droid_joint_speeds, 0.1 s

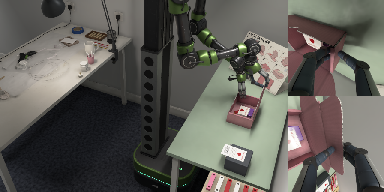R joints -32 5 99 -3 -100 33, 540 -5 1053, 71 -2 -71, 70 -1 71, 7, tips 0 -12 146, 12 11 148, -12 13 147. L joints -16 -11 85 -22 -62 -55, 436 117 859, 36 -41 -84, 2 90 -43, 12, tips 0 13 146, 12 -12 147, -12 -20 147. Torso joints 842. Base. Camera 598 -1575 2052, -37 71 -60, 89 46 0

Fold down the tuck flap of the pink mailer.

[-0.02, -0.06, 0.05, -0.03, 0.08, 0.03, 0.95, 0.000, 0.000, 0.000, 0.000, 0.000, 0.000, 0.000, 0.023, 0.002, 0.00, 0.00, 0.00, 0.00, 0.00, 0.00, 1.00, 0.000, -0.086, -0.047, 0.000, 0.062, -0.032, 0.000, 0.060, -0.020, 0.000, 0.000, 0.000, 0.00]
